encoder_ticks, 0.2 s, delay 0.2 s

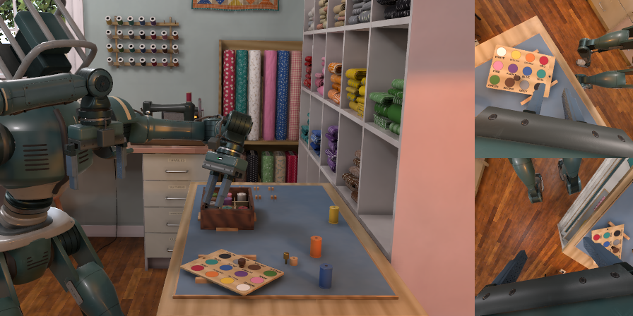R joints 114 24 -86 108 -64 96 -93, 351 -39 267, 0 0 -100, 0 100 0, 110. L joints 74 65 -63 106 -73 89 -51, 427 246 167, -2 -42 -91, -100 4 0, 34. Torso joints 321. Base. Camera 1286 -665 560, -63 74 -22, 76 65 1
3347,2318,1071,3281,1314,3136,988,110,2889,2789,1334,3257,1216,3058,1467,34,321,0,0,2048

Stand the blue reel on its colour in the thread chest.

3348,2316,1071,3281,1314,3136,989,110,2889,2791,1335,3258,1217,3057,1466,34,321,15,-16,2048
